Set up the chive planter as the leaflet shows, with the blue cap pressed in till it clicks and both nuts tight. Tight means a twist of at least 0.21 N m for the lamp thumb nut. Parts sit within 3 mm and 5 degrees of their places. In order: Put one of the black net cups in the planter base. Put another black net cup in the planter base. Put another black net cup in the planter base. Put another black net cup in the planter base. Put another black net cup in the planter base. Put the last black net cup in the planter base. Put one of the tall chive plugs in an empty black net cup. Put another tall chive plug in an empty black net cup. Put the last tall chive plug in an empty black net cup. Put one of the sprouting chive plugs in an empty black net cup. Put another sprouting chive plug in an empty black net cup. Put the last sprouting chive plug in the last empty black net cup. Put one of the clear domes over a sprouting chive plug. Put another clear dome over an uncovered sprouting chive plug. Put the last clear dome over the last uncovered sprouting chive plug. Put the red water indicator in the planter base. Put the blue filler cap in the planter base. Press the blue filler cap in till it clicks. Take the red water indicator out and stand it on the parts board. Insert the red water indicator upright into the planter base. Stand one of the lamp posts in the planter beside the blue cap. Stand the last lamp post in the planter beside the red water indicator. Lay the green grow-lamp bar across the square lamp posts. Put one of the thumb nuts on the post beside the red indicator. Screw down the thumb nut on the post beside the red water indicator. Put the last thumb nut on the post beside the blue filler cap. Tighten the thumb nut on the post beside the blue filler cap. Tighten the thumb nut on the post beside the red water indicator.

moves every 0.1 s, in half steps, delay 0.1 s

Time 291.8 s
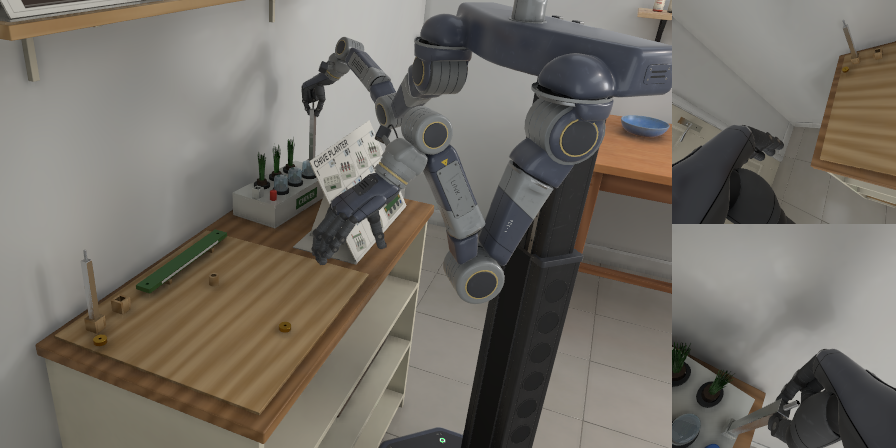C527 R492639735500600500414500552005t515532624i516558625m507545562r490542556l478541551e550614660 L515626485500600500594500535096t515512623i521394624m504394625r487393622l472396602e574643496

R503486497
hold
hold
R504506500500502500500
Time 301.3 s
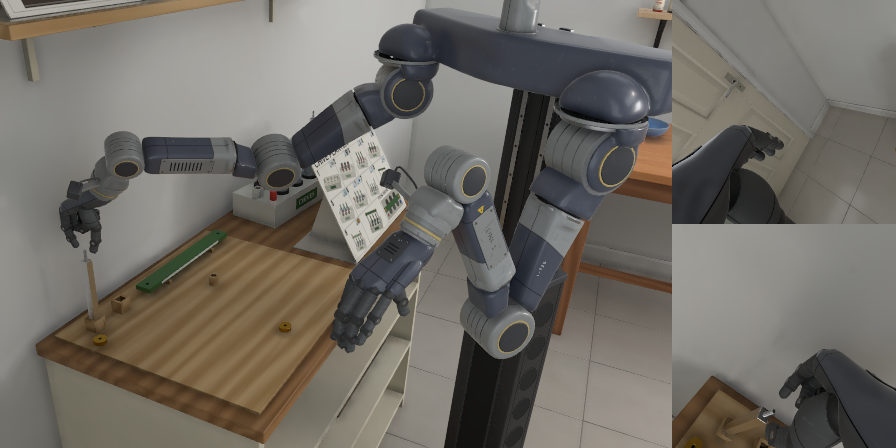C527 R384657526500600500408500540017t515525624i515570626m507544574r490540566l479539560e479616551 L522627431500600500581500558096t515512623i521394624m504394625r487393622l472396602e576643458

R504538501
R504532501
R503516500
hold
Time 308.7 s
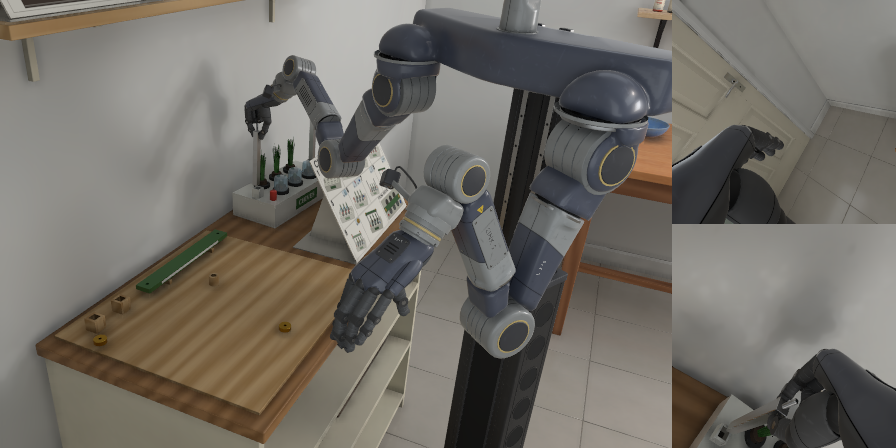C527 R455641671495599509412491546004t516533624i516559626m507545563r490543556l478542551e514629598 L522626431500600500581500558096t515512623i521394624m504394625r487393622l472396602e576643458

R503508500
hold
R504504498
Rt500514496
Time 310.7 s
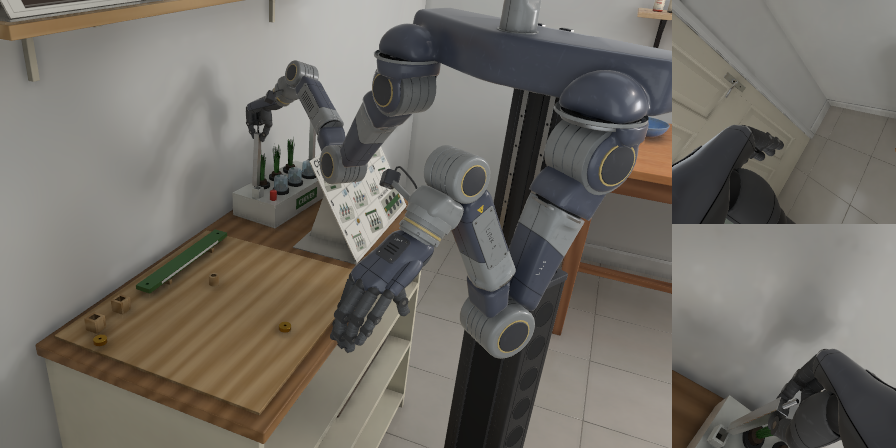C527 R455642671492599513413487547004t515533624i516559626m507545563r490543556l478542551e515631595 L522626431500600500581500558096t515512623i521394624m504394625r487393622l472396602e576643458

hold
hold
R504484501
R504468501t502514496
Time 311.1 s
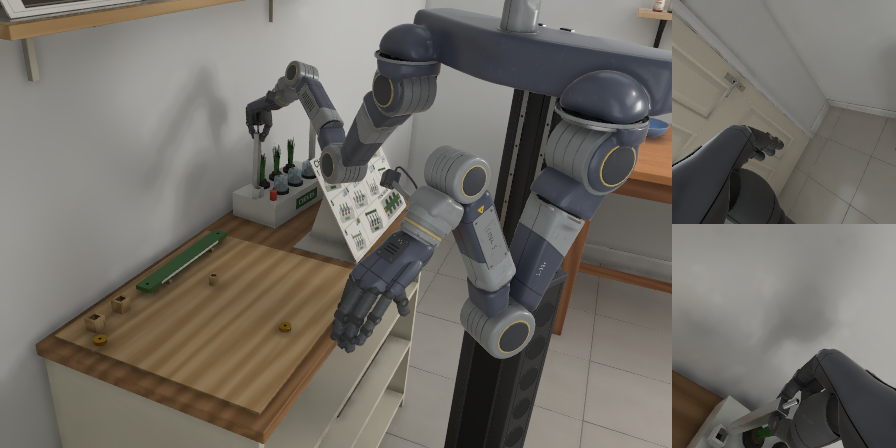C527 R455641671493599513412488547004t515533624i516559626m507545563r490543556l478542551e514631596 L522627431500600500581500558096t515512623i521394624m504394625r487393622l472396602e576643458

R504472501
R504488498
hold
hold
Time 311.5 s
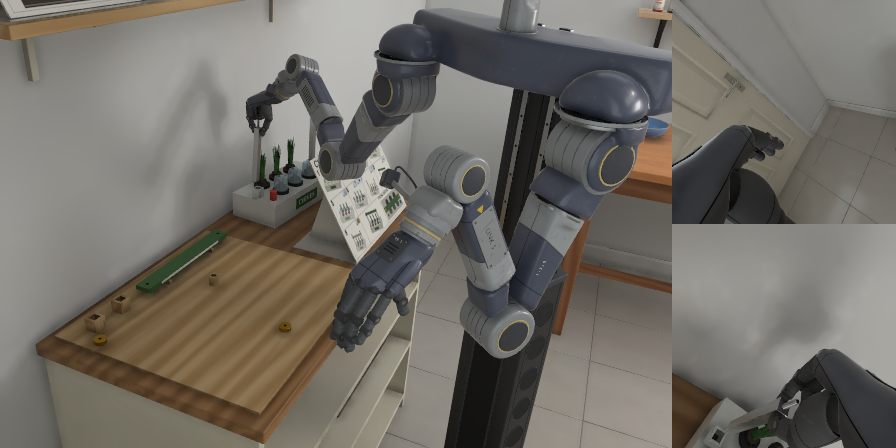C527 R456637671493599513413488547004t515533624i516559626m507545563r490543556l478542551e514629597 L522626431500600500581500558096t515512623i521394624m504394625r487393622l472396602e576643458

R502506501503500500500
R502514501506498502500
R501516498
R504512498502500501500
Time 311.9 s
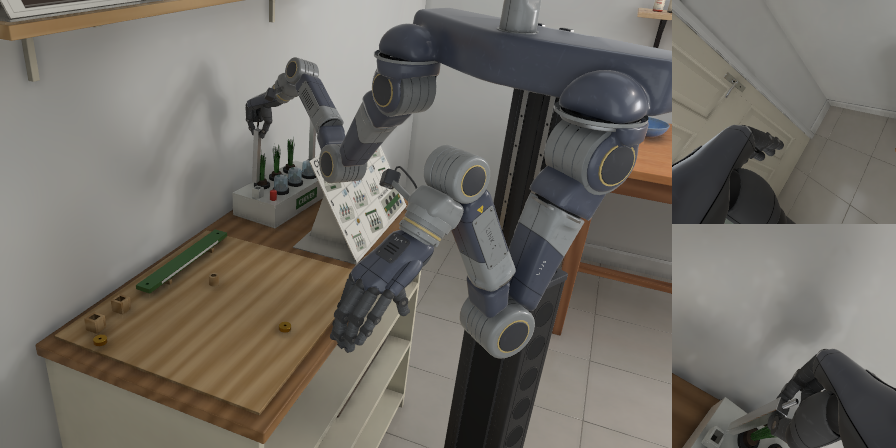C527 R455640671492599515412486546004t515533624i516559626m507545563r490543556l478542551e515631595 L522626431500600500581500558096t515512623i521394624m504394625r487393622l472396602e576643458

R504510498
R503508500
R503506500
hold
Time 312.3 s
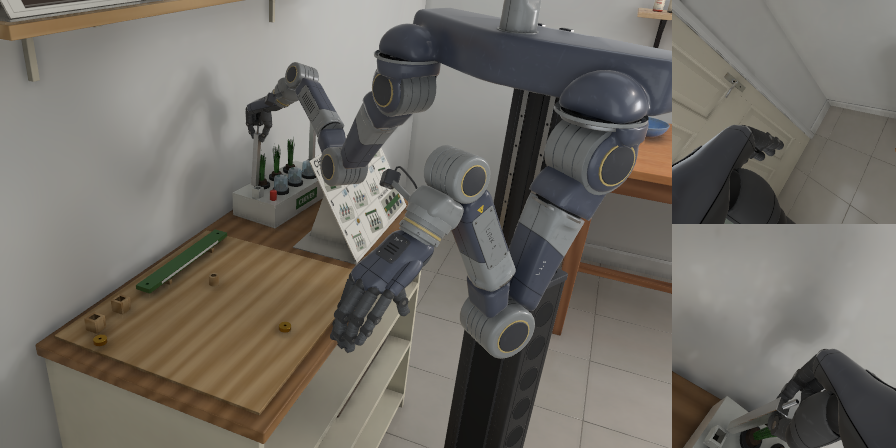C527 R455642671492598516412486546004t515533624i516559626m507545563r490543556l478542551e515632594 L522626431500600500581500558096t515512623i521394624m504394625r487393622l472396602e576643458

hold
hold
R503508500
R503518500
R503524500
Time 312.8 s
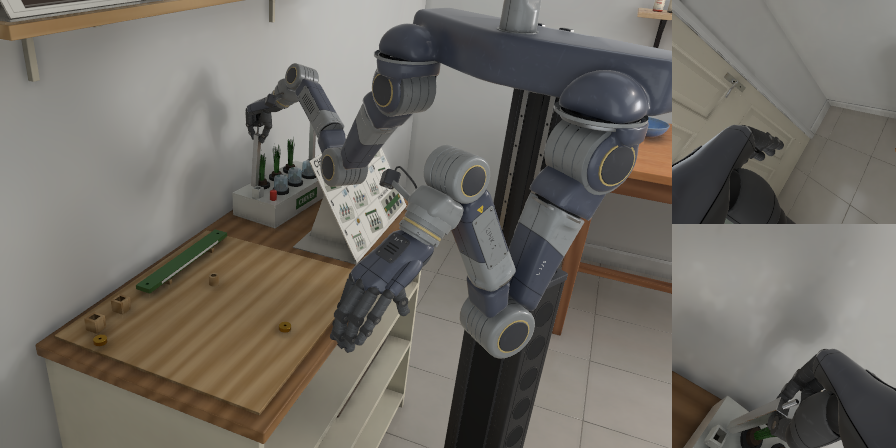C527 R455644671492599515412486546004t515533624i516559626m507545563r490543556l478542551e516633593 L522626431500600500581500558096t515512623i521394624m504394625r487393622l472396602e576643458

R503520500
R504512498
hold
R504498501
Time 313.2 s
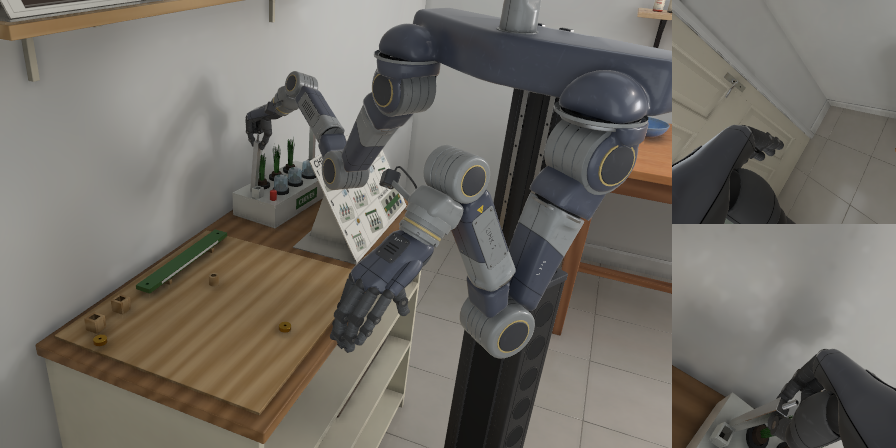C527 R455648671492598515412486546004t516533624i516559626m507545563r490543556l478542551e516634592 L522626431500600500581500558096t515512623i521394624m504394625r487393622l472396602e576643458

hold
R503494500
R503480500
R503466500
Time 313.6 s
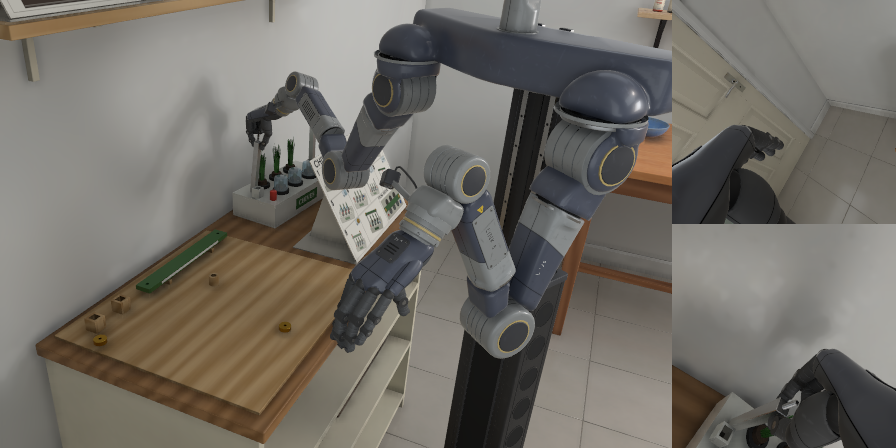C527 R455647671492598515412486546004t516533624i516559626m507545563r490543556l478542551e516633593 L522626431500600500581500558096t515512623i521394624m504394625r487393622l472396602e576643458

R503460500
R503462500
R503474500492502497500
R502486501484504491500
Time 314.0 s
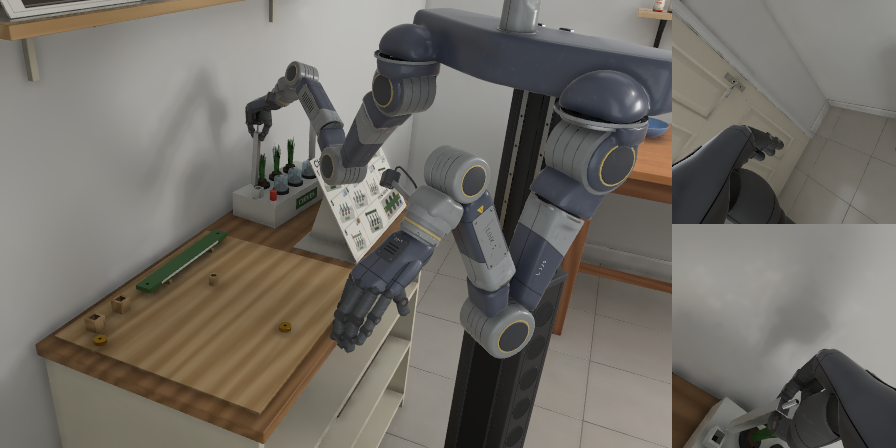C527 R455640671492599515412486546004t516533624i516559626m507545563r490543556l478542551e514630596 L522626431500600500581500558096t515512623i521394624m504394625r487393622l472396602e576643458

R500492503480504491500
R500496503480504491500
R503498502487504494500
hold
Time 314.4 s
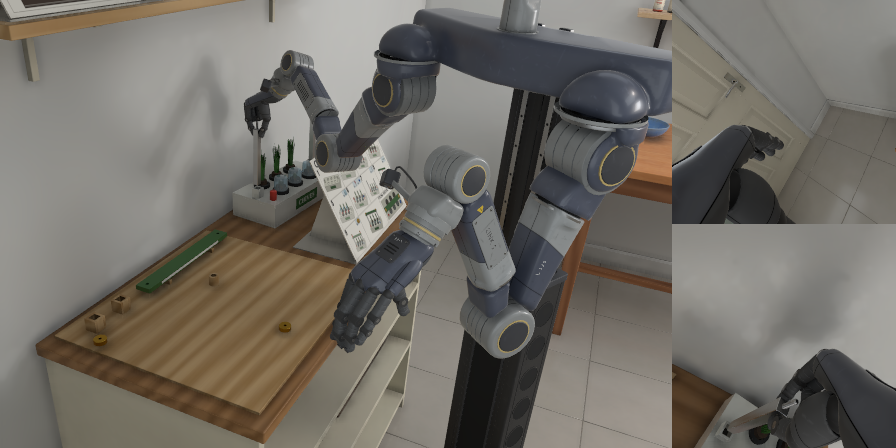C527 R455639671500600501413499550004t516533624i516559626m507545563r490543556l478542551e511624601 L522626431500600500581500558096t515512623i521394624m504394625r487393622l472396602e576643458

hold
R504502498
R503510500
R503512500
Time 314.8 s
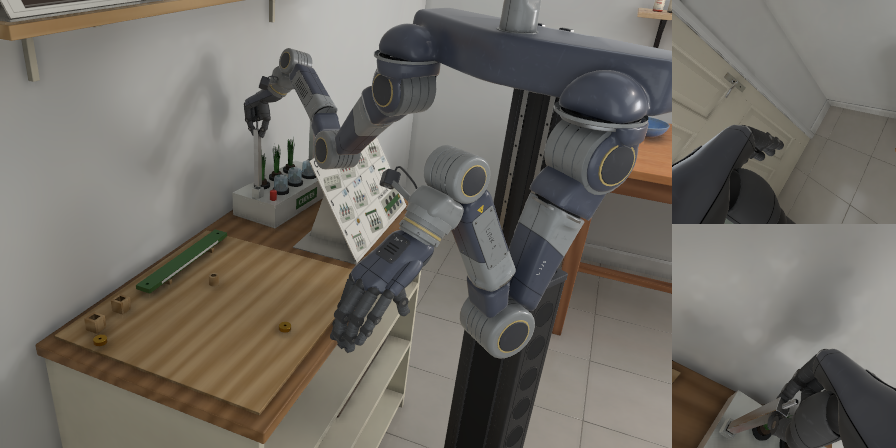C527 R455640671500600500414500550004t516533624i516559626m507545563r490543556l478542551e511625601 L522626431500600500581500558096t515512623i521394624m504394625r487393622l472396602e576643458

R503508500
R503506500
R503506500
R503504500
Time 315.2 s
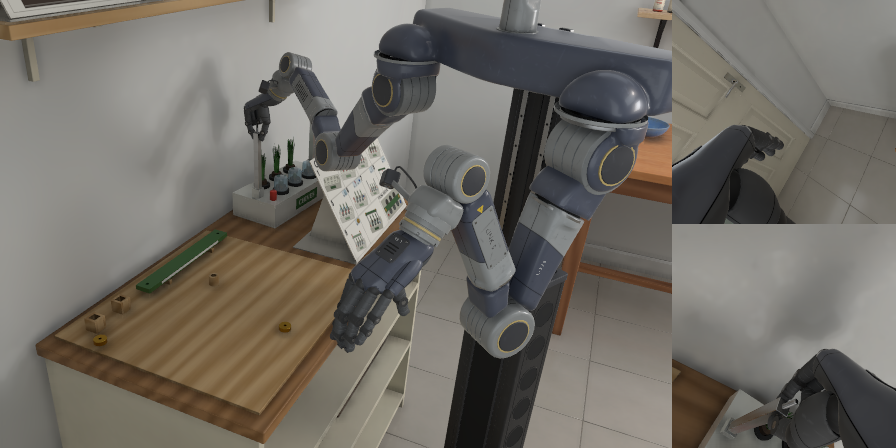C527 R455642671500600500414500550004t516533624i516559626m507545563r490543556l478542551e511625600 L522626431500600500581500558096t515512623i521394624m504394625r487393622l472396602e576643458

hold
hold
hold
R504508498
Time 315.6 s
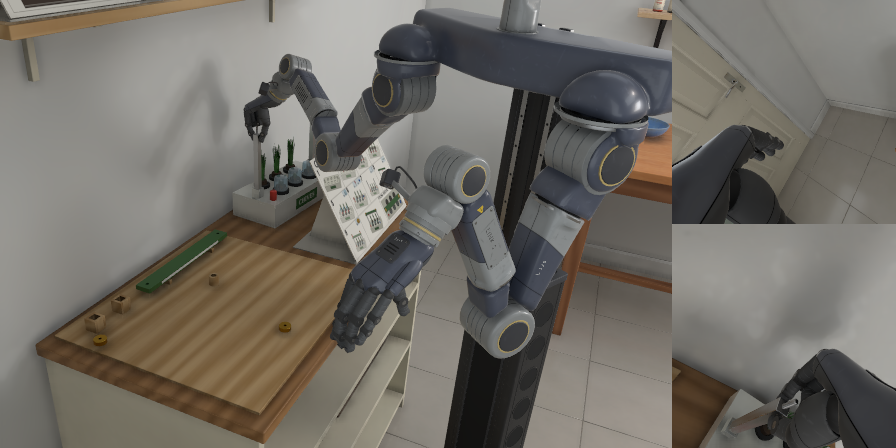C527 R455643671500600500414500550004t516533624i516559626m507545563r490543556l478542551e511625600 L522626431500600500581500558096t515512623i521394624m504394625r487393622l472396602e576643458

R504520498
R503522500
R503518500
R503512500
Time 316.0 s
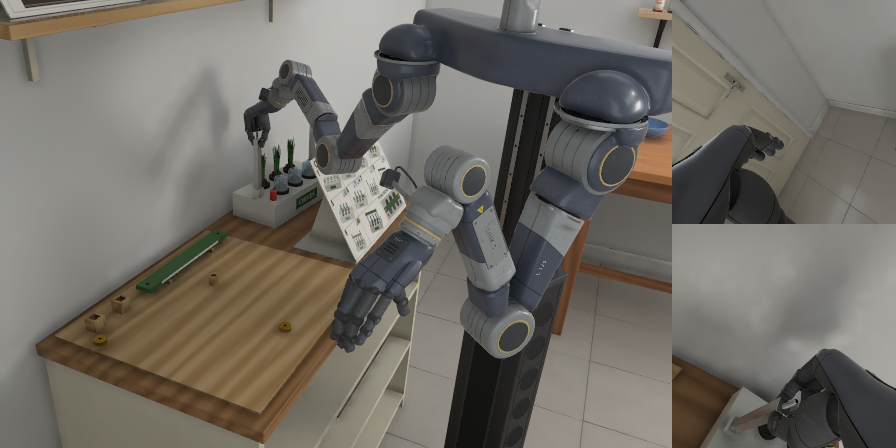C527 R455647671500600500414500550004t516533624i516559626m507545563r490543556l478542551e512627599 L522626431500600500581500558096t515512623i521394624m504394625r487393622l472396602e576643458

hold
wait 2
Rt501507498i501493498
R503496500t500501500i500499500
R503494500t500498500i500501500
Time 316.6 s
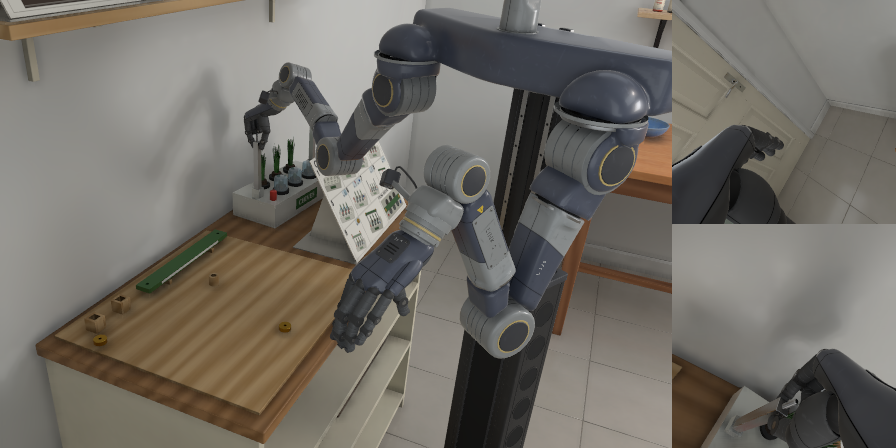C527 R455648671500600500414500550005t516532625i516559626m507545563r490543556l478542551e512627598 L522626431500600500581500558096t515512623i521394624m504394625r487393622l472396602e576643458

R503490500t500497500i500503500
R506480499t500497500i499504500
R506466499t500493500i499508500m500500502r500499502l500499501
R503448500t500494500i500507500m500501504r501497503l501497503
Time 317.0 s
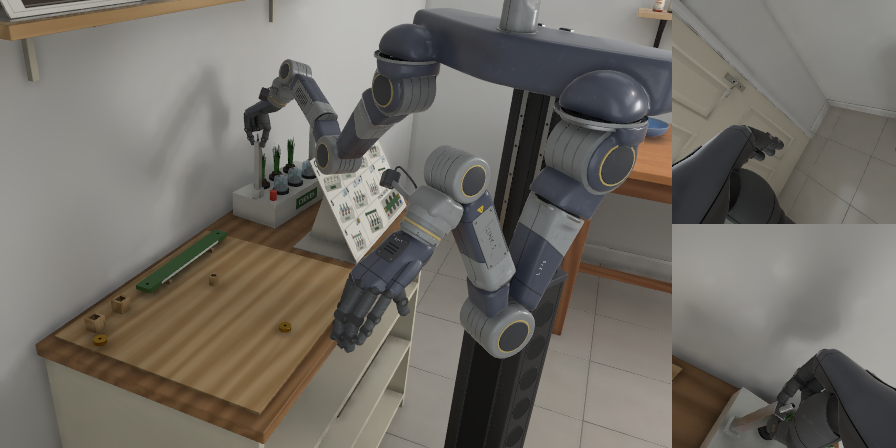C527 R455644671500600500414500550012t515528625i515564626m507545563r490543556l478542551e511626599 L522626431500600500581500558096t515512623i521394624m504394625r487393622l472396602e576643458

R504434498t500496500m499499505r500498506l500499504
R509432484m499498508r500499504l501499503
R513436468499498502500l501499506e499492509
R519446442m500500505r500500502
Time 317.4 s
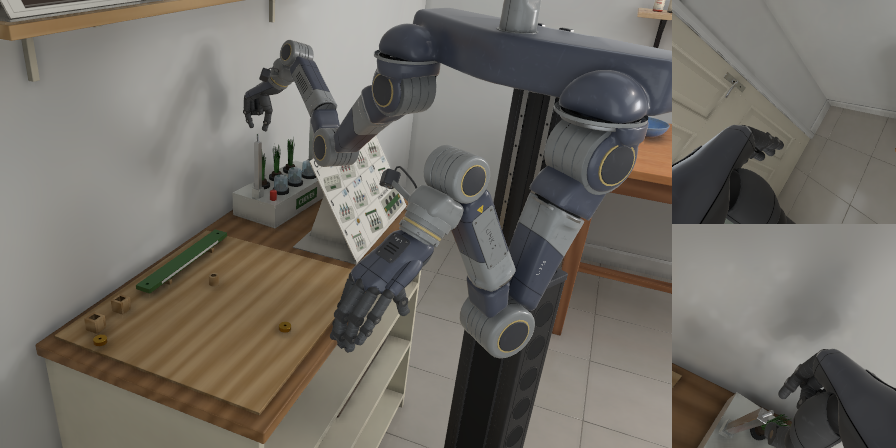C527 R456630668499600500413499550017t515524625i515569626m506543572r490540561l479539556e510623602 L522626431500600500581500558096t515512623i521394624m504394625r487393622l472396602e576643458

R527458421500498500500m500500502r500500502
R528474405r500500502
R527488399498496499500m500500501r500500502
R523498399r500500502
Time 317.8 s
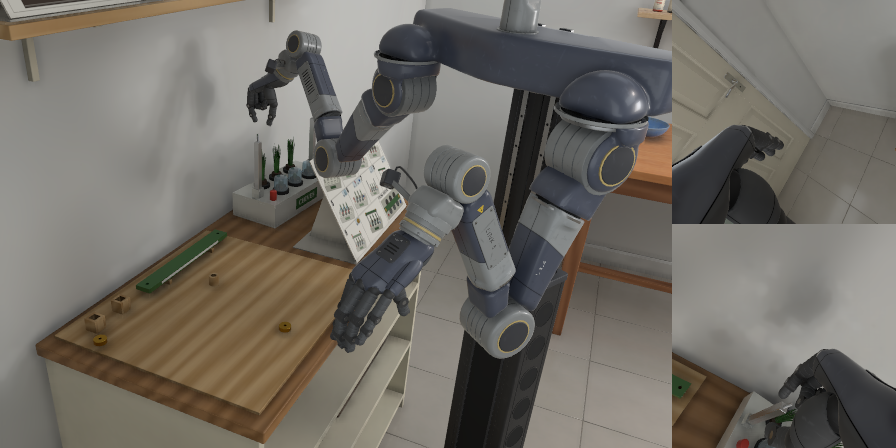C527 R461624648499600501413499549017t515524625i516569626m506543574r490540564l479539559e512630595 L522626431500600500581500558096t515512623i521394624m504394625r487393622l472396602e576643458

R518500398r500500502
R512500396498498499500
R505500396498496499500
R498500396
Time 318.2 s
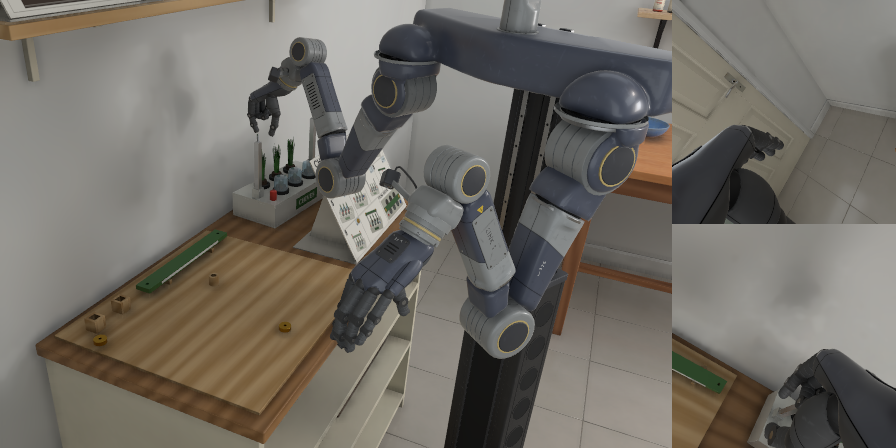C527 R464624625499600501412499547018t515524625i516569626m506543574r490540566l479539559e514637584 L522626431500600500581500558096t515512623i521394624m504394625r487393622l472396602e576643458

R491500395
R484500398498498499500
R477500401498496499500e500510473
R472498402
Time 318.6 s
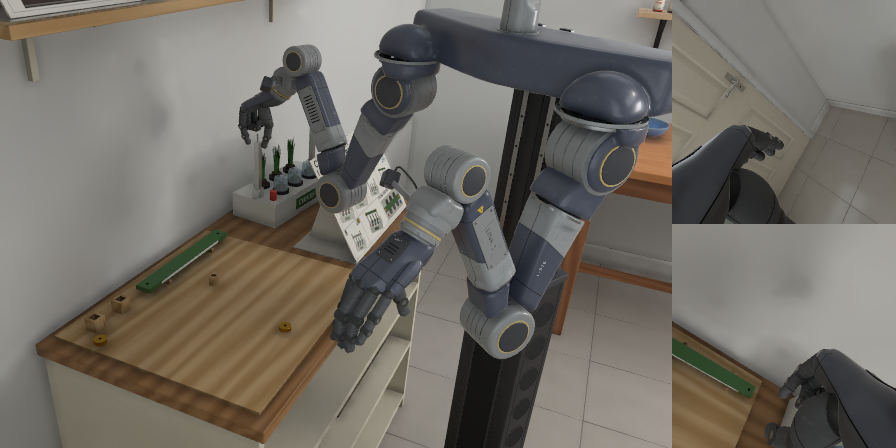C527 R459624603500600501411500546018t515524625i516569626m506543574r490540566l479539559e514640576 L522626431500600500581500558096t515512623i521394624m504394625r487393622l472396602e576643458

R468498406499498502500
R467498415e495496507
R468498424498498499500e500486544
R473510437498498499500e502488538
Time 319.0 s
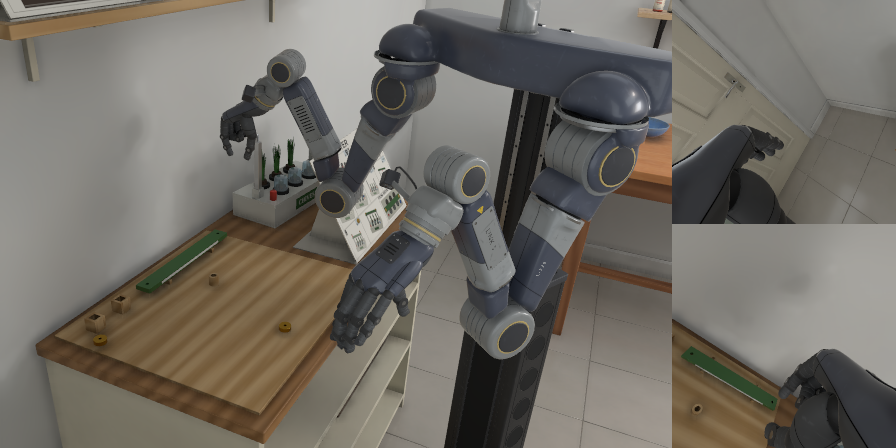C527 R452624583500600501410500545018t515524625i516569626m506543574r490540566l479539559e513639578 L522627431500600500581500558096t515512623i521394624m504394625r487393622l472396602e576643458

R478528448e510504503
R484542460499498502500
R491552474
R496544488499498502500
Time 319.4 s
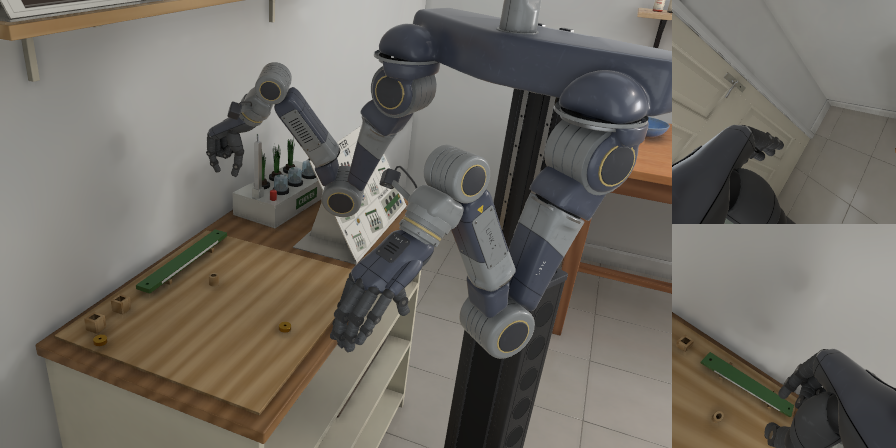C527 R447633574500600500410500544018t515524625i516569626m506543574r490540566l479539559e518642575 L522626431500600500581500558096t515512623i521394624m504394625r487393622l472396602e576643458

R501520496
hold
hold
hold
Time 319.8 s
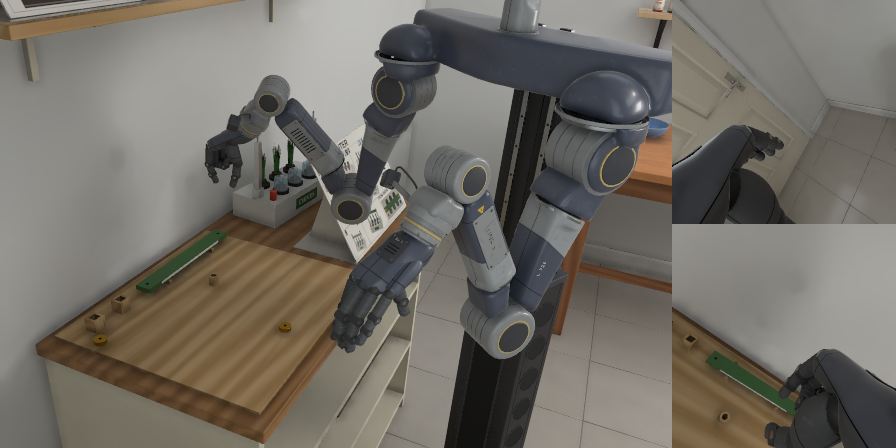C527 R447635574499600500410499543018t515524625i516569626m506543574r490540566l479539559e520643573 L522626431500600500581500558096t515512623i521394624m504394625r487393622l472396602e576643458

hold
Rt500497500i500505500m500500504
Rt500486502i502517502m499505523
Rt500473501i505528501m498528544
Rt500471498i505529497m498551544
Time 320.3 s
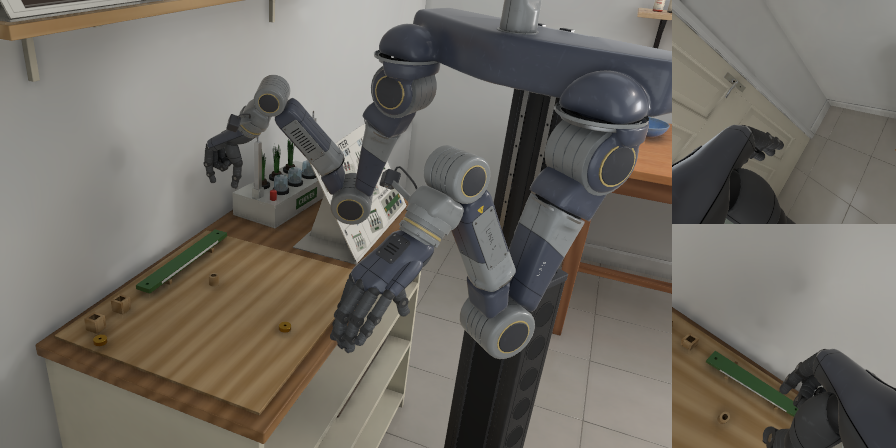C527 R447635574499600500410499543043t515510627i517587628m505549600r490540566l479539559e520643573 L522626431500600500581500558096t515512623i521394624m504394625r487393622l472396602e576643458

Rt500478496i506519496m500550526
Rm502536507
Rm502518500
hold
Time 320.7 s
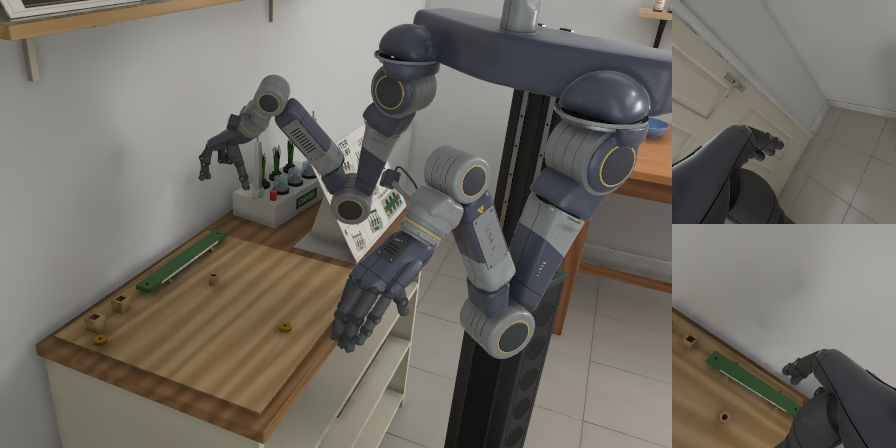C527 R447635574499600500410499543096t515489623i523603625m506603626r490540566l479539559e520643573 L522626431500600500581500558096t515512623i521394624m504394625r487393622l472396602e576643458

hold
hold
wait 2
B494497500
B482490500
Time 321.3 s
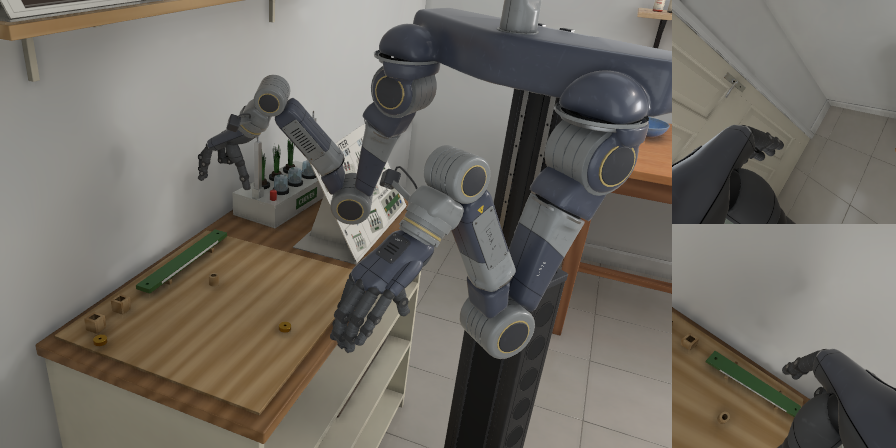C527 R447635574499600500410499543096t515488623i523603625m506606625r490540566l479539559e521643574 L522627431500600500581500558096t515512623i521394624m504394625r487393622l472396602e576643459

R507498505500500500500 B470483501
B460477501
R507500517 B453473500
B449471500
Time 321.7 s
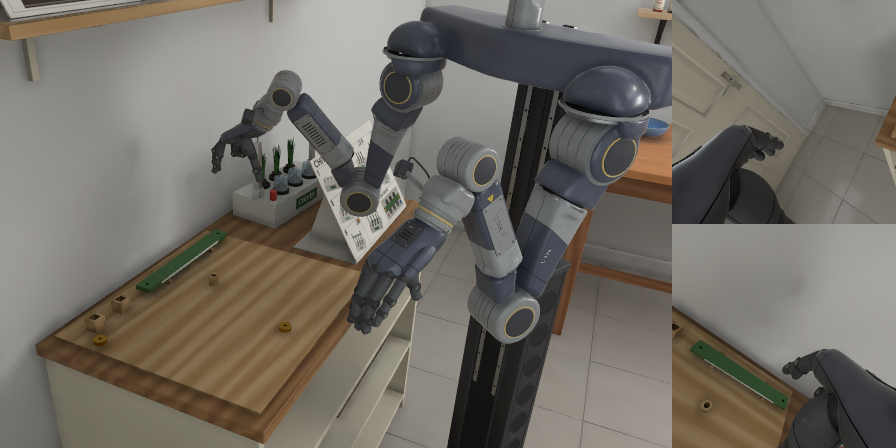C527 R456635592499600500410499543096t515488623i523603625m506606625r490540566l479539559e529643592 L531626449500600500581500558096t515512623i521394624m504394625r487393622l472396602e585643476

B449472501
B453474501
R500498490 B460477500
B470483500
